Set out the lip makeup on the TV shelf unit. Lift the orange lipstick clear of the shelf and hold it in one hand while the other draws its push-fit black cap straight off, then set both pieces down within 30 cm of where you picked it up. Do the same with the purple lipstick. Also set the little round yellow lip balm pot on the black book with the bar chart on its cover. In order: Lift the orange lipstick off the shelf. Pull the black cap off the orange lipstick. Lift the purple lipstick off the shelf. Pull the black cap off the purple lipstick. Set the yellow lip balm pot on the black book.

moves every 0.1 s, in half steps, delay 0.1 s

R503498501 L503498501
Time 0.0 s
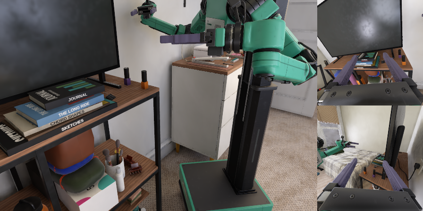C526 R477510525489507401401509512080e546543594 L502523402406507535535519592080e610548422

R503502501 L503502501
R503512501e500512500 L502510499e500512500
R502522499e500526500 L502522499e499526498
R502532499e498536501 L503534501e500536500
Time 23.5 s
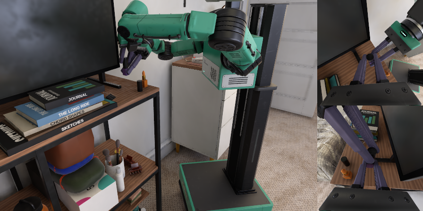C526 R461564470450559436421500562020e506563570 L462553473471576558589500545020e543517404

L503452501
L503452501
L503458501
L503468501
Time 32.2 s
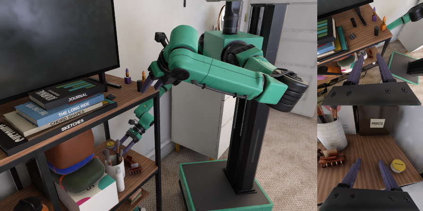C526 R439676483432552447438500579055e518593547 L488565421461570560584500555039e577553386

hold
R504494505500504500500
R503488512498508501500
R501480522496514502500
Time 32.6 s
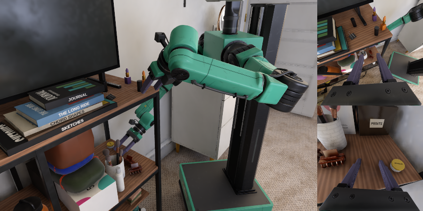C526 R440675484431551449441500581055e520594550 L488565420461570560584500555039e577553386

R498470529495520504500
R490468544498524505500
R481474558500528504500
R473494561500528500500
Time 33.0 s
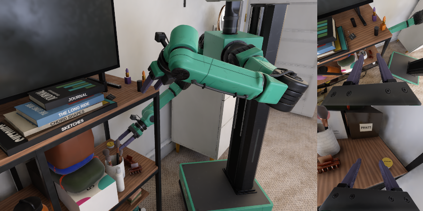C526 R438670491423549459453500588055e531602554 L489564421461570560584500555039e577553386

R469512556502524495500
R468522535502516495500
R469526514502510495500
R475522498
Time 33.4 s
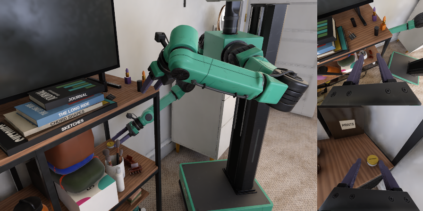C526 R431673501420552472467500594055e534604549 L488565421461570560584500555039e577553386

R479514499
R483504506500502500500
R488500508500502500500
hold
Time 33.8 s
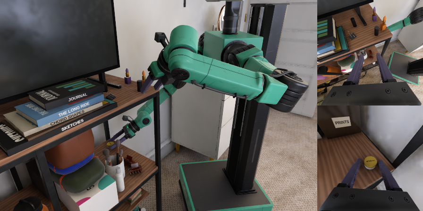C526 R426676501419553473469500595055e521595543 L488565421461570560584500555039e577553386

hold
hold
hold
R500498500
Re489486481
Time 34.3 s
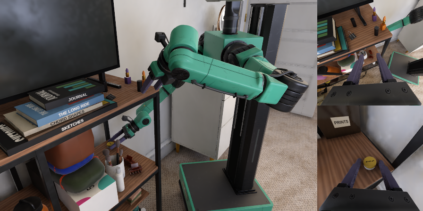C526 R426677501419553473469500595055e520594541 L488564421461570560584500555039e577553386

R499498498
R498496501
hold
hold
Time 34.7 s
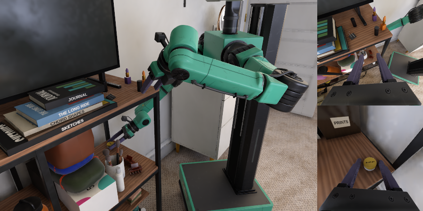C526 R425676501419553473469500595055e518591538 L488565420461570560584500555039e577553386

R503498501
R503498501500500500492
hold
R503498501500500500492
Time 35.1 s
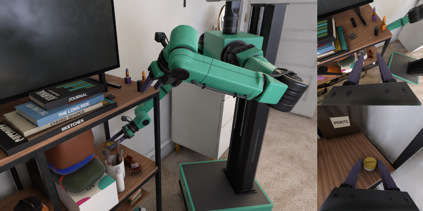C526 R425677501419553473469500595047e518591538 L488565421461570560584500555039e577553386

hold
R501496502500500500492
hold
hold
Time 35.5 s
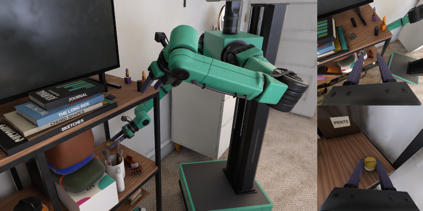C526 R425676501420553473469500595038e518591537 L488565421461570560584500555039e577553386

hold
R504498503500500500492
hold
R503496501
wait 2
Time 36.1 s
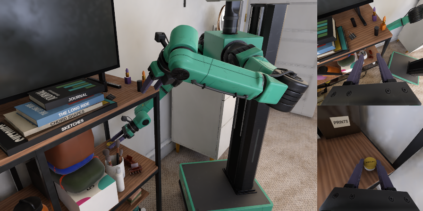C526 R425676501420553474469500595038e518591538 L488565421461570560584500555039e577553386

hold
R504490500499500503500
R512484501500500500500
R519472511498496501500
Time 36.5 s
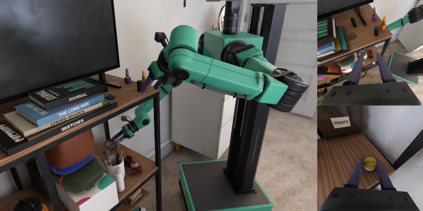C526 R425676500419553474469500595038e519593540 L488565420461570560584500555039e577553386

R521460526498490505500
R521450535500480509500
R523448535499472507500
R535452532497470504500
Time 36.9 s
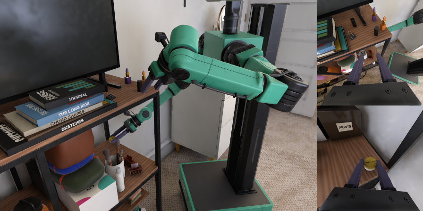C526 R429667506421550465459499591038e527597563 L489564421461570560584500555039e577553386

R546454532499470498500
R554442521503472492500
R561428513506476489500
R566418500508478489500
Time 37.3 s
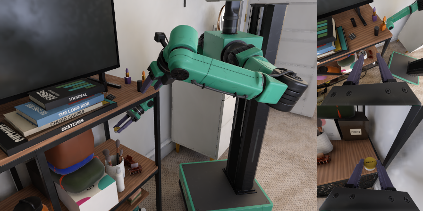C526 R437657511429551451443499582038e523584580 L488565421461570560584500555039e577553386

R568414495508478489500
R567410493508478489500
R567412493510480489500
R566412491510480489500
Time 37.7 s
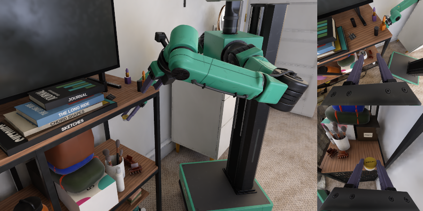C526 R452636511443561444429500571038e527566596 L488565421461570560584500555039e577553386

R565412492511478490500
R563412493511478490500
R558410493509480491500
R551408487508480494500
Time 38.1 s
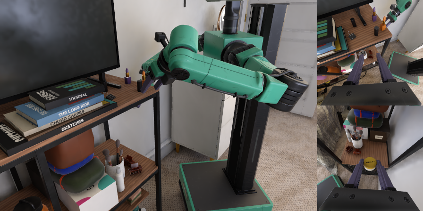C526 R466616509457569442419500559038e533557602 L488564421461570560584500555039e577553386

R542406480506480495500
R531404472503482496500
R523402465500482500500
R520400462498482501500
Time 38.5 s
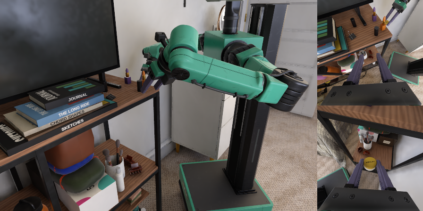C526 R475596504468572439412500547038e531553601 L488564421461570560584500555039e577553386

R519400460496482502500
R519400460496482502500
R519400460498482501500e460474472
R519400460498482501500e461466468
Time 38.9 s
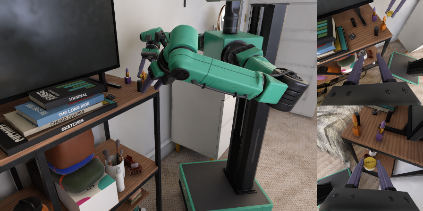C526 R478576496475571434406500535038e526550598 L488565421461570560584500555039e577553386

R519402460496482502500
R516406459496484502500
R510414456497490499500
R496436444500500500500
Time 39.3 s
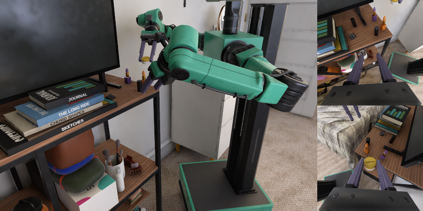C526 R482553485485570430402500521038e514541586 L488564421461570560584500555039e577553386

R478458433501512502500
R462480423500524500500
R451496415502534499500
R446502413503538501500
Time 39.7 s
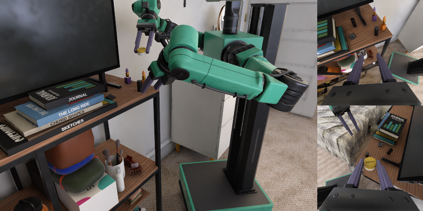C526 R478545472480571433404501529038e508534574 L488565421461570560584500555039e577553386

R444504414501538502500
R445506415501536502500
R443506416499534503500
R439506418494526505500
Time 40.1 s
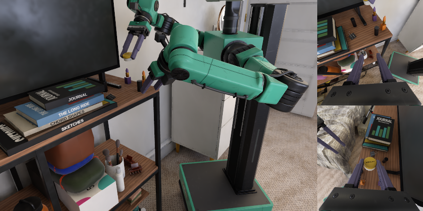C526 R464546450462573444417500556038e505525546 L488565420461570560584500555039e577553386

R435506418489518510500
R430510420484508514500
R429510423480500518500
R434508429479496516500
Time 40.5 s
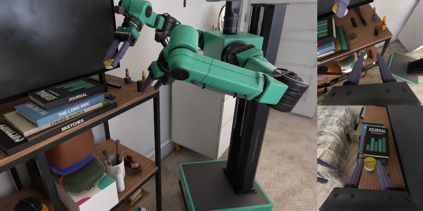C526 R450548431452566443423500564038e507529528 L488565420461570560584500555039e577553386

R443506440481496516500
R459504460486498513500
R475502479491500509500
R488502493
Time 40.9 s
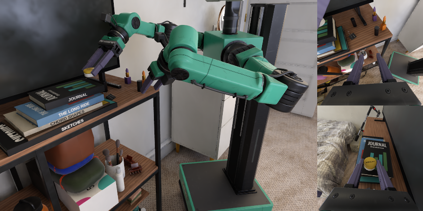C526 R439550419448555434422500562038e511534515 L488565420461570560584500555039e577553386

R496502502497500504500
hold
R501498506
hold
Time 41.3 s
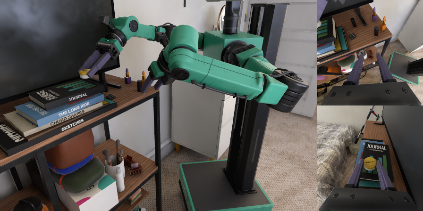C526 R438550418447553433422500562038e511535515 L488564421461570560584500555039e577553386

hold
hold
R504498505
hold
hold
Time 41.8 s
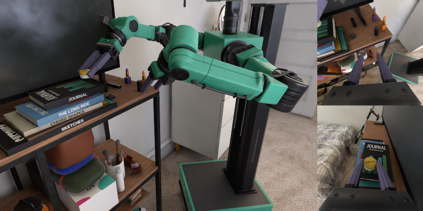C526 R438550418447553433422500562038e510535516 L488565420461570560584500555039e577553386

hold
R504508503
R504520503
R503526505
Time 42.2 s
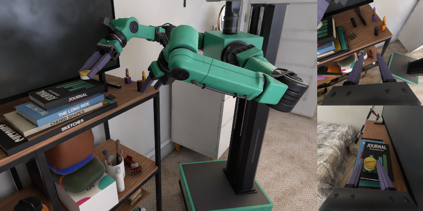C526 R438552418447553433422500562038e510535516 L488565420461570560584500555039e577553386

R503526505
R504520503
R504510503
R504504503
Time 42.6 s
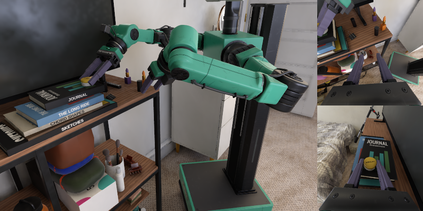C526 R438557418447553433422500562038e508538518 L488565421461570560584500555039e577553386

hold
hold
R502498504500500500518
hold
hold
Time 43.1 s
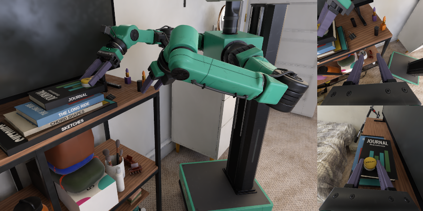C526 R438557418447553434422500562047e508538518 L488565421461570560584500555039e577553386

hold
R504496505
R508490507
R511484515
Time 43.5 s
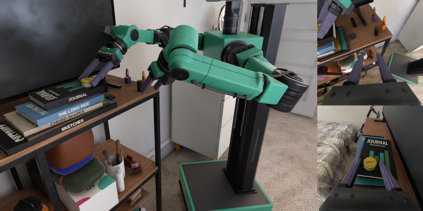C526 R438557418447553433422500562056e508538519 L488565420461570560584500555039e577553386

R520472524
R527458534e488468545
R533446542e491462551
R535440546e495462551
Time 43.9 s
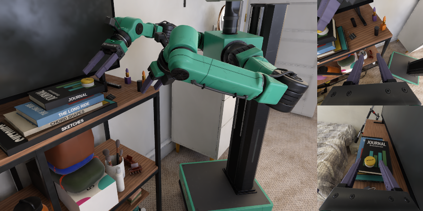C526 R443548425447553433422500562056e505531529 L488565421461570560584500555039e577553386

R535444541
R530454535
R521466526
R514480516
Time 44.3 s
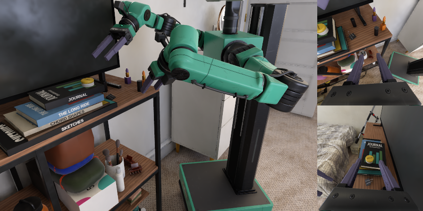C526 R449539432447553433422500562056e505526537 L489564421461570560584500555039e577553386

R508488507
hold
hold
hold
hold
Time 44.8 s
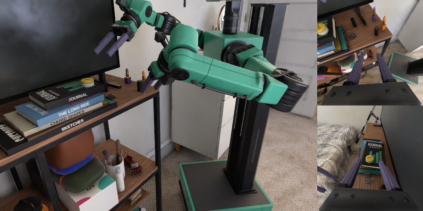C526 R450537433447553433422500562056e506524538 L488565421461570560584500555039e577553386

hold
R501500502
hold
hold
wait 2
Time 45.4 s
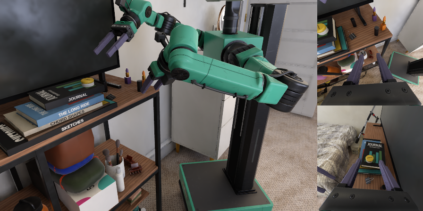C526 R450538433447553433422500562056e506525538 L488565421461570560584500555039e577553386

hold
hold
hold
hold
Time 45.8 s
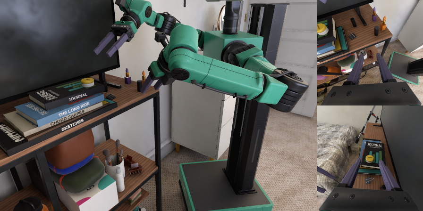C526 R450538433447553433422500562056e506525538 L488565421461570560584500555039e577553386

hold
hold
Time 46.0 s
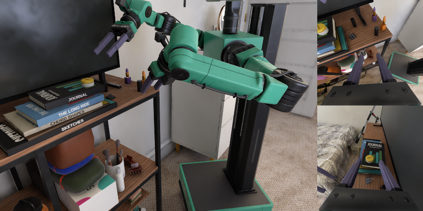C526 R450538433447553433422500562056e506525538 L488565421461570560584500555039e577553386

hold
hold
hold
hold
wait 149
done
